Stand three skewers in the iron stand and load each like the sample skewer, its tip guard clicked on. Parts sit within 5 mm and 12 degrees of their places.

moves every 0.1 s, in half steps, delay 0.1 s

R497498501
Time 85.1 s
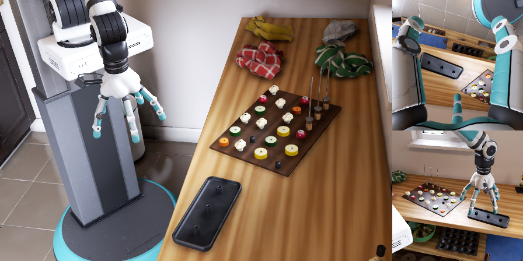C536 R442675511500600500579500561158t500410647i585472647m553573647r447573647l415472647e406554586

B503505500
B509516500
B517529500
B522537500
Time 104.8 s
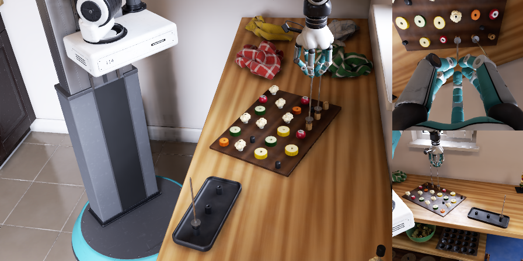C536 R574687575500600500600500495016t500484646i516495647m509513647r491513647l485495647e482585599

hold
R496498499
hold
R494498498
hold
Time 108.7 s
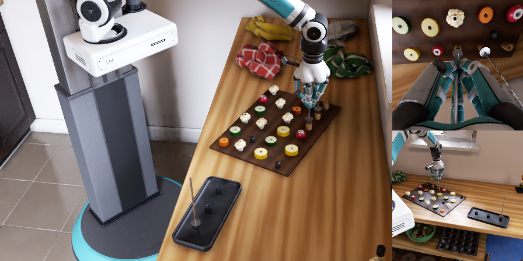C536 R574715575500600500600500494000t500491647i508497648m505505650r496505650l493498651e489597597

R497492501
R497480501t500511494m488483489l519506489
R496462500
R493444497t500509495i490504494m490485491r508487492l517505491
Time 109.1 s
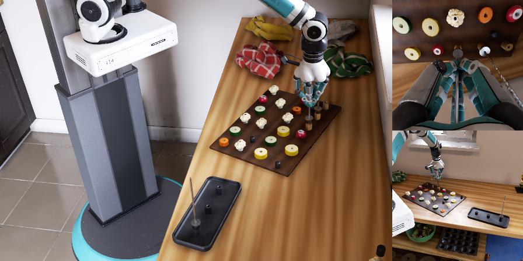C536 R574712575500600499600500494000t500491647i509497648m505505651r497505650l493498651e488595598

R479440483
R461450463t500510494i489505494m490485491r509486492l518506490
R444466446t500512493i488506492m488484489r510485490l520507489
R430482432t500513492i486506491m487482488r511483489l521507488
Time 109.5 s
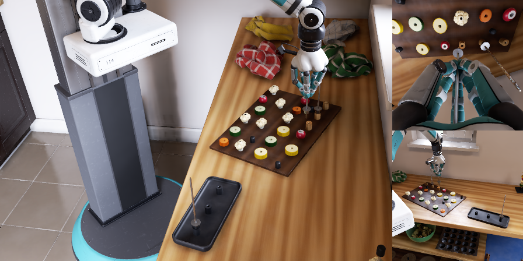C536 R568702570500600500600500494000t500491648i509497648m505505650r497505650l493497651e482586595

R424492425i485507490r511483488l522507487
R422496424i486506491m486481487l521507487
R422496424i487506492
R422496424t501511493i488505493m488483489r508485491l519507489
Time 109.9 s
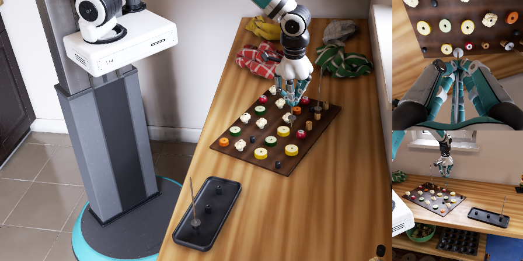C536 R553700554500600500600500494000t500491647i509497648m505505650r497505650l494497650e474580588

R422496424t501512493
R422496424t501512493i487505492
R422496426t501512493m489483489
R422496426
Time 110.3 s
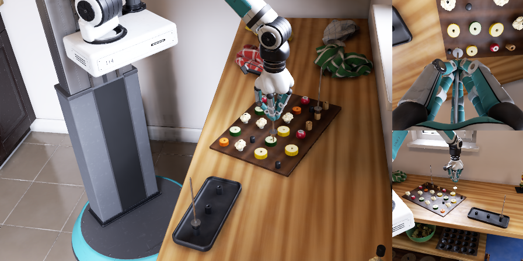C536 R536700537500600500600500494000t500490647i509497648m505504650r497505650l493497651e466576581

R424496425
R422496424
R422496424499500502500
R422496424
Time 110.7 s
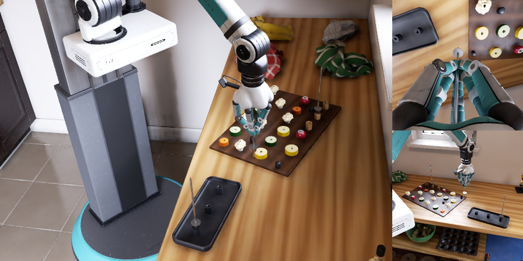C536 R520700520500600500600500494000t500490647i509497648m505504650r497505650l493497651e459575574

R424496425t501513493m488482489r509484490l521507488
R424496425t501513492i487506492m488482488r509484489
R423496427t501513492
R422496426t501513492i488506492
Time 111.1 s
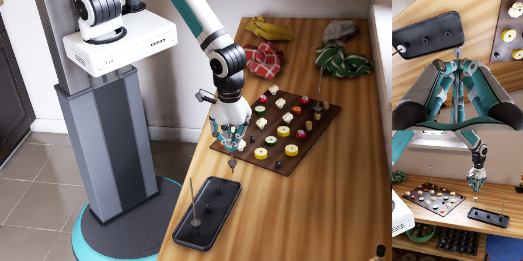C536 R504699504500600500600500494000t500490648i509497648m505504650r497504650l494497651e452576567

R428504431t501513492l521508487
R439518442t501514492i487507492m488481488r510483489l523509486
R457526462t502514491i486507491
R479524481t502514492i487507492
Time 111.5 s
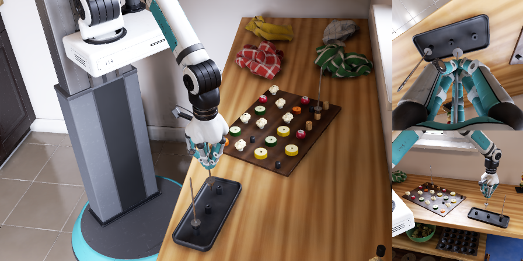C536 R490702490500600500600500494000t500490648i509496648m505504650r497504650l494497651e447580560

R493516495t502514492
R497508501t502514492l523508486
Rt502514492
Rt502515491
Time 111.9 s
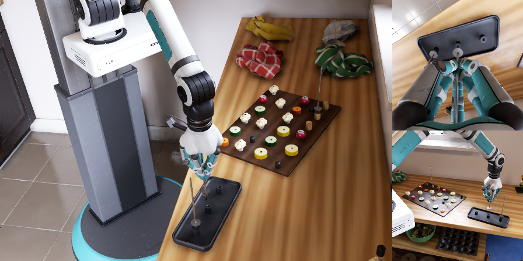C536 R489705488500600500600500494000t500490648i509496648m505504650r497504650l494497651e447581558

Rt502515491
Rt502515491
Rt502515491r509483489
R500498500t502515491
Rt502515491
Rt502515491i485507490m488481487
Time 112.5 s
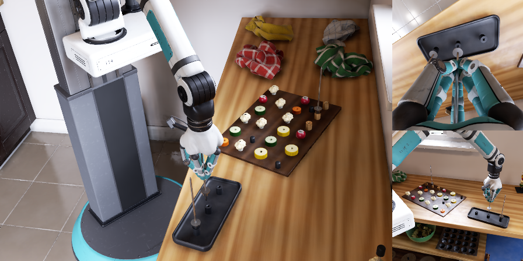C536 R489705488499600500600501494000t500490648i509497648m505504650r497504650l494497651e448581558

Rt502515491i486507491r508484489
Rt502515491i485507491
R497498501t502515491i487506492r508484490
R499504502499500497500t502515491
R500512500498500495500t502515491m487480486
R498520499t502514491
